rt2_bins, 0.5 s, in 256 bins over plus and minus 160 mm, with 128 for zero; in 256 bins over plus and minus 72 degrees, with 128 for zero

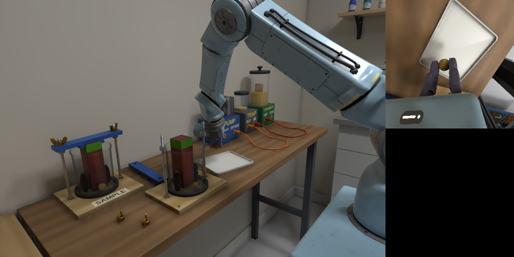R 596 -115 80, 12 -36 -93, -86 -50 8, 21. Base. Camera 32 588 406, 67 -68 -28, -72 -69 -4

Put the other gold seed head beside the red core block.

0 151 207 170 141 136 179 197 128 128 128
